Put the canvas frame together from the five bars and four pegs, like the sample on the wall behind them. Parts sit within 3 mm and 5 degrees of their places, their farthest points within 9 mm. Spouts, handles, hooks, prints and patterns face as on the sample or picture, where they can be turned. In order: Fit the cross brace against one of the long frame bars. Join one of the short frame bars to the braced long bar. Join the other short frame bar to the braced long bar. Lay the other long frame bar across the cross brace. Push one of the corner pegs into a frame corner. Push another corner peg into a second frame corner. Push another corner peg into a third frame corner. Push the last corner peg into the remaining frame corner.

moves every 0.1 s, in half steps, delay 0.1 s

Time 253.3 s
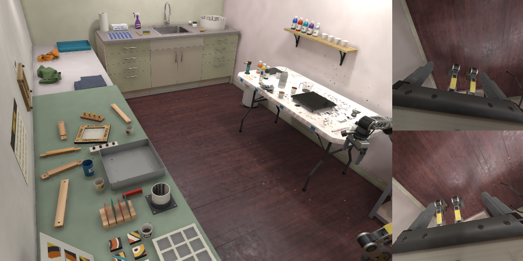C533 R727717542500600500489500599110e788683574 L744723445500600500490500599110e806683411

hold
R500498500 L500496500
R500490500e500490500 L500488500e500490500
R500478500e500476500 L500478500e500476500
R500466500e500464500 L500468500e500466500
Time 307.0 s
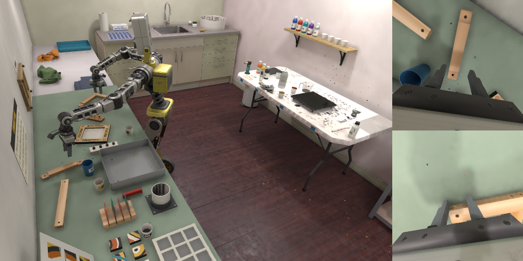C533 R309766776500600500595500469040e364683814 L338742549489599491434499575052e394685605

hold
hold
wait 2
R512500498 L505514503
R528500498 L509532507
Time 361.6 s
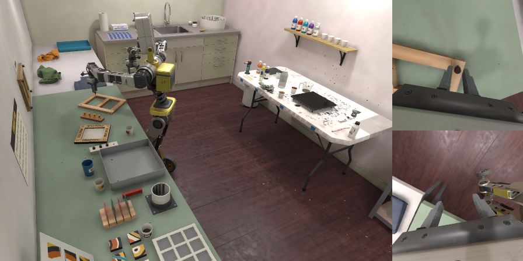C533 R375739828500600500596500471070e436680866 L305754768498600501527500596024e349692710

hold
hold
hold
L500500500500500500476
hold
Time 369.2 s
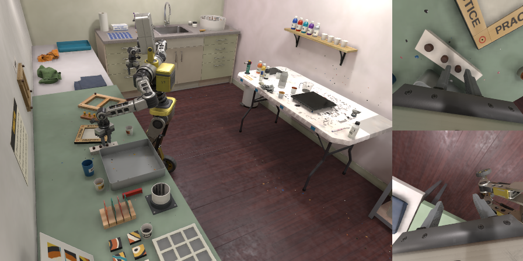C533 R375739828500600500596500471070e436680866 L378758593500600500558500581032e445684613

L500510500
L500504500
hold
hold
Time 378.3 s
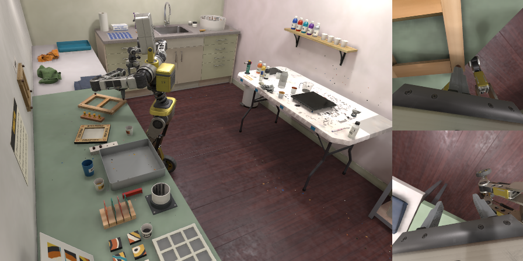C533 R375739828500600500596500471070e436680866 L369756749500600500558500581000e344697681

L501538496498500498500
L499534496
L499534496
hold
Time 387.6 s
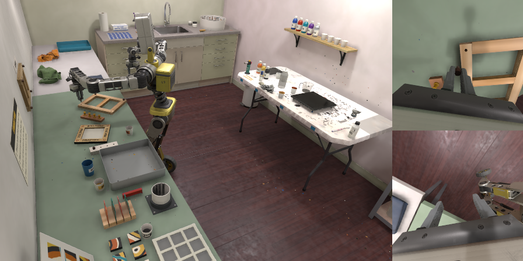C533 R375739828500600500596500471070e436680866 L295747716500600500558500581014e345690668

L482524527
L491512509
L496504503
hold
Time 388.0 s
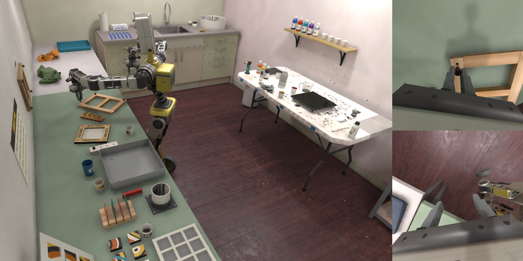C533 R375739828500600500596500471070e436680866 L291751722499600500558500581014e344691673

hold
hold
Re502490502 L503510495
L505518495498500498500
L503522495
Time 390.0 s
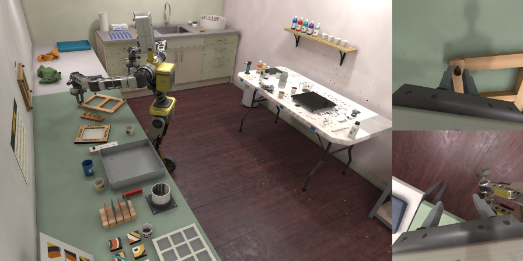C533 R375739828500600500596500471070e436679866 L292757721500600499558501581024e344694673

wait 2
L500498500
L500488500
L500478500
L500478500502500500500
L500486500
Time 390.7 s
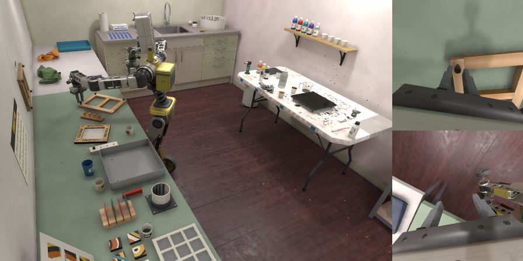C533 R375739828500600500596500471070e436679866 L292754721500600500558500581024e344692672

hold
hold
hold
R496502488498500500460 L493502509500492500488
R492504473498500500460 L485504523500480502500
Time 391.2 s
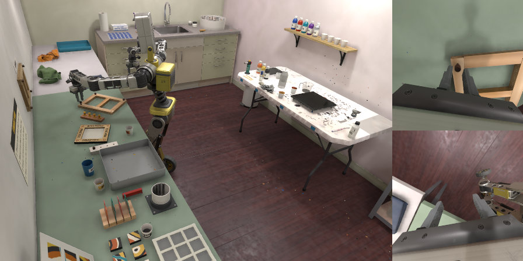C533 R375739827500600500596500471070e435679866 L292753721500600500558500582024e344692673

R485508448498500500460 L477510544503464506500
R479512422496500501469 L468520556503454508500
R474516401494500503500 L476540542503464506500
R472518387494500503500e389464465 L489556520501480504500
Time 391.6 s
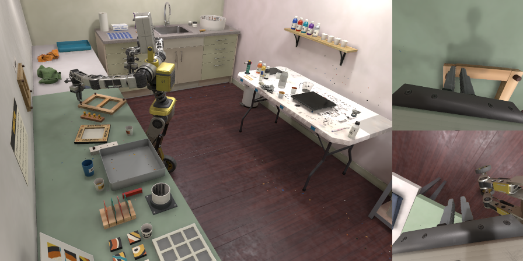C533 R371742814500600498596500471000e420673864 L286756731496600501534500594012e344695686

R472518379494500503500e381466450 L497550505500492502500
R474518379494500501500e383478442 L500534502
R478516378492500501500e390488431 L500516500
R480516378492500503500e399494425
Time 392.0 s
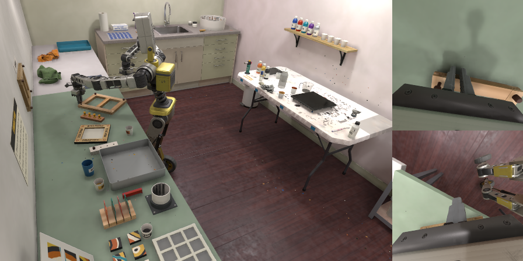C533 R366746788499600494596500471000e394668851 L286766732495600501528500596012e345699688

R486516377492500503500e405504414
R490516376492500503500e414506408 L500500500
R494514375492500503500e423510401
R498512375492500503500e435514399
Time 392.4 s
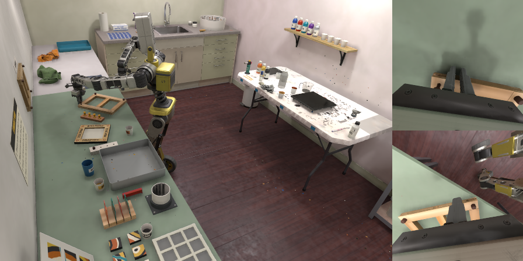C533 R363749762497599489596500471000e375669831 L286766732495600501528500596012e345699688

R502512374492500503500e444514394
R504512376492500503500
R506512375494500503500
R507512377494498501500
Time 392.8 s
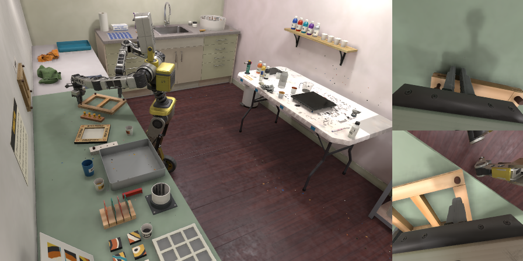C533 R364752735495599485596500471000e365673807 L286766732495600501528500596012e345699688

R507514381492500501500
R507520392492500503500
R503540429
R499556468
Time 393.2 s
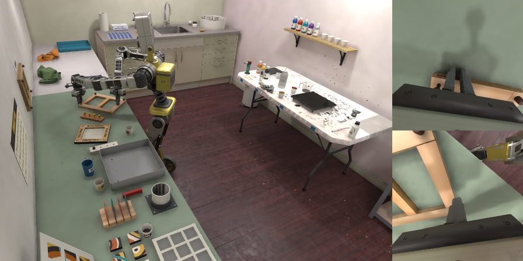C533 R366756710494598481596500472000e363679788 L286766732495600501528500596012e345699688

R497550492
R496534501
R498516500
R498506502
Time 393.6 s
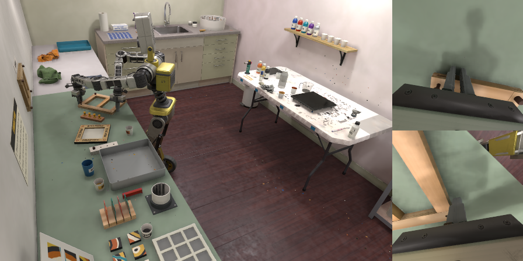C533 R366765708494598480596500471000e363684785 L286766732495600501529500596012e345699688

hold
hold
R494500503 L506500499
R488500504 L512498498
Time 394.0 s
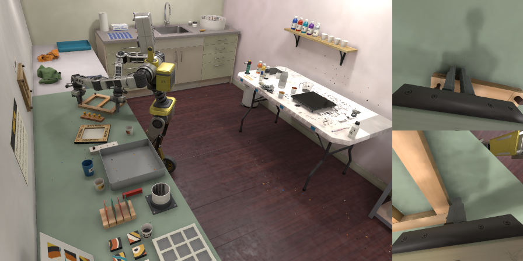C533 R366766708494598480596500471000e363684786 L286766732495600501528500596012e345699688

R486500504500502502500 L512500496
R486500504 L508502497500500498500
R485498506501502504500 L510504498497502496500
R481498507 L512506498497502494500
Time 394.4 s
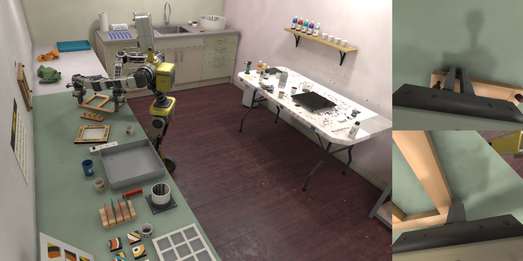C533 R364766709494598480596500471000e363684786 L287766732495600501528500596012e345699686

R479500507503502506500e500490500
Re500490500 L512506498499500496500
hold
hold
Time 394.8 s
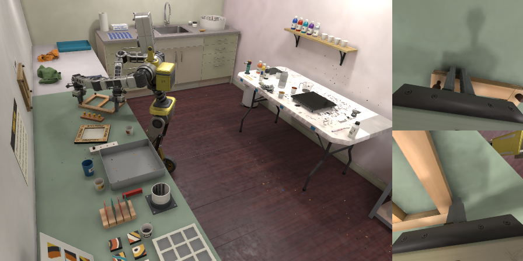C533 R364766709493598480596501471000e363684786 L288766732496600501528500596012e345698686

R471498511503504506500 L516508497497502494500
R464498514504504510500 L522508496497502492500
R456498517504506512500 L528510496496502490500
R449498520506506513500 L531512493496502488500
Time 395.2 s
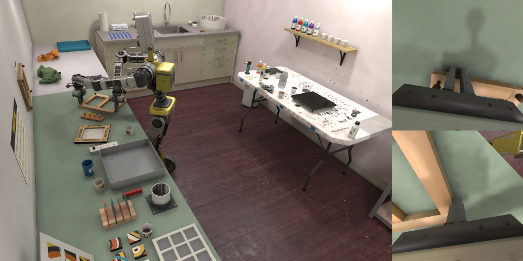C533 R364766709493598480596501471000e363684786 L288766732496600501529500596012e345698686

hold
R450498518
R462498514504506510500 L524510496497502492500
R477498510503504506500 L514508500499502494500
R490500504501502504500 L506504501500502498500
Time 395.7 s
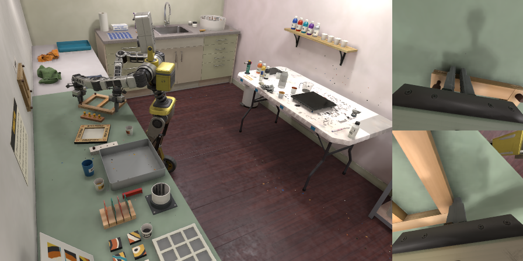C533 R364766709494598480596500471000e363684786 L288766732495600501528501596012e345699686

R502500500500500502500 L498502502500502500500
R508500497 L494500501500500500500
R510498496500500500500 L492498503
R508488497 L492488503
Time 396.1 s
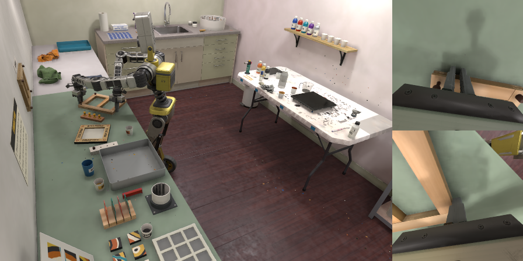C533 R365766709494598480596500472000e363684786 L287766732495600501529500596012e345699687

R508476499 L494476501
R506464499 L496464501
R504458499 L496460501
R502464500 L498464500
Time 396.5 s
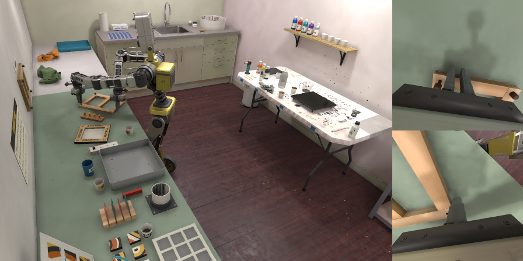C533 R366760708494598480596500471000e363680787 L286760733495600501529500596012e344695688

R500474500 L500474500
L500486500
R500496500
R500500500
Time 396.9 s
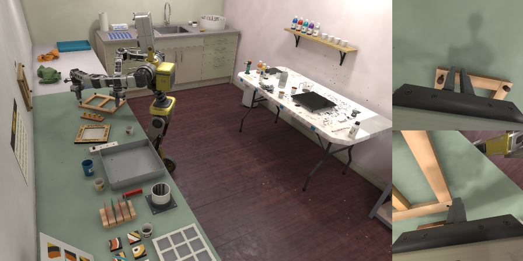C533 R366755708494598480596500471000e363678787 L285755733495600501529500596012e344694687

hold
R500498500500500500540 L502500498500500500488
R501492508500500500540 L503492493
R501484520500500500540 L508480485e497484470
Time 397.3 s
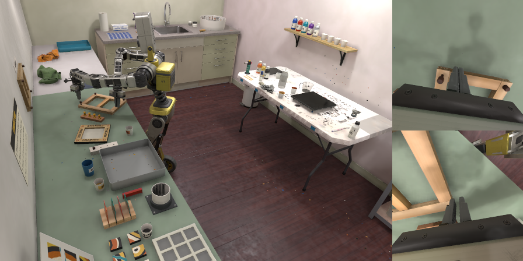C533 R366754709494598480596500471040e363678788 L286755732495600501529500596000e344694686

R503476544502500500520e503472542 L519472467499500496500
R505474570504500499500 L531474451499500492500
R505478596506500499500 L527480455499500492500
R506486614508500497500 L519490469
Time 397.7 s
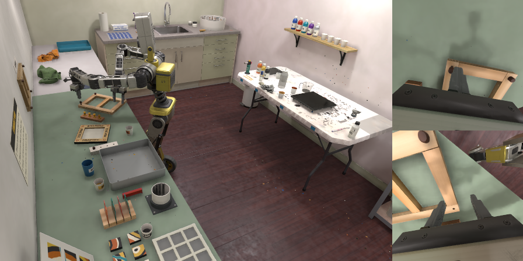C533 R367749723494598482596500472060e364672801 L291749723499600500529500596000e344690674

R508488622510502496500 L510496486
R510490622510500496500
R510488622510500496500e547478604 L500500500
R508490624510500496500e557478602
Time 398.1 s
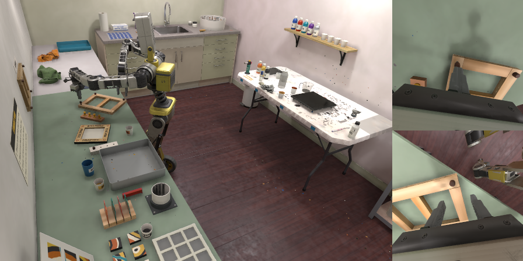C533 R369747750496599488596500471060e372668824 L292749722499600500529500596000e344690672

R508488622510500498500
R508488622510500498500
R510490624510500496500
R510490622510500496500
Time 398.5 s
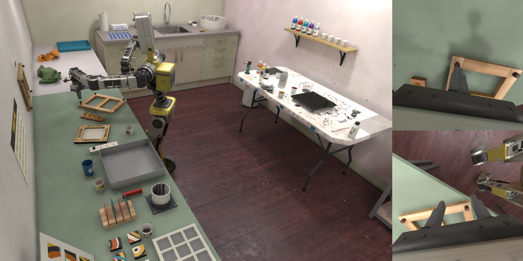C533 R371744776498600494596500471060e389666846 L292749722499600500529500596000e344690672

R507490608508500497500e590502567
R506492590508500497500
R504494562
R502496538504500499500
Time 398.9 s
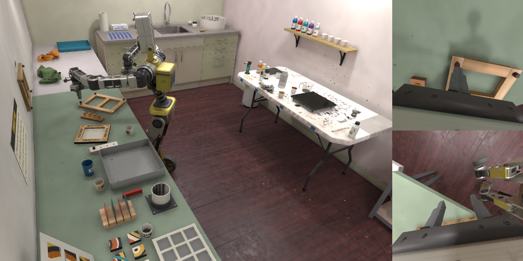C533 R372742795500600498596500471060e405668857 L292749722499600500529500596000e344690672

R499498518
hold
hold
hold
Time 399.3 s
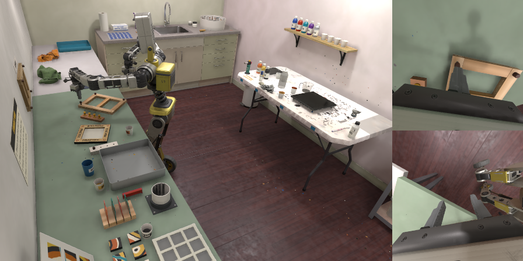C533 R372742798500600499596500471060e407668858 L292749722499600500529500596000e344690672

R500500500
hold
L500508498500500498500
L502516498
L502520498
L500518498
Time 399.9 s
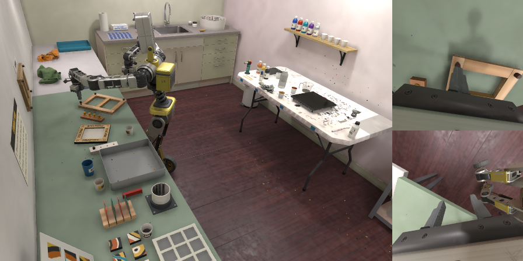C533 R372742798500600499596500471060e407668858 L292751721501600500529500596000e344692672

L498516500
L500514500
L502516500
L502518498498500498500
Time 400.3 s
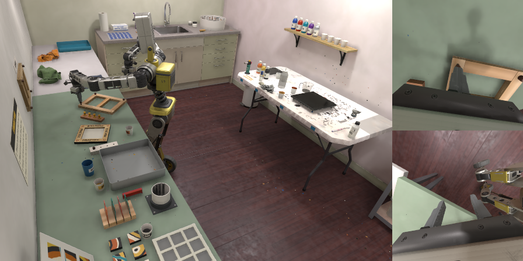C533 R372742798500600499596500471060e407668858 L292754721500600500529500596000e345693672

L502524498
L504530497
L503532495499500496500
L503534495
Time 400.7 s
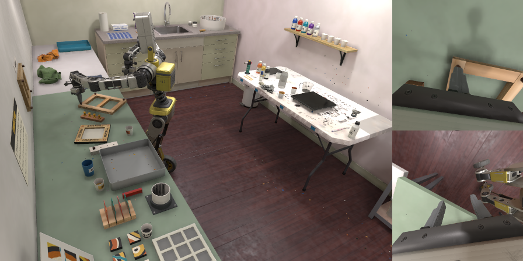C533 R372742798499600499596500471060e407668858 L292757721500600499529500596000e345694673

L505534495497500496500
L505534495
L505540495
L507546493
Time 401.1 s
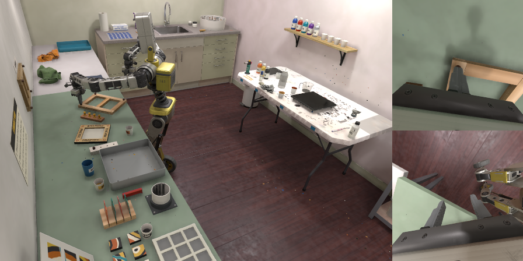C533 R373742798499600499596501471060e407668858 L292758721501600499529501596000e345695674

L507548493497500494500
L507546493
L505536495497500496500
L504524497
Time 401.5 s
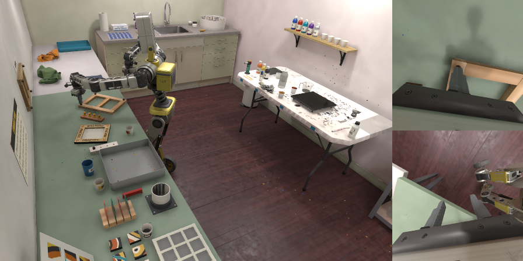C533 R373742798499600499596501471060e407668858 L292758721501600499529501596000e345695674

L502514498500500498500
L502508500
L502506500
L502506500500500500500
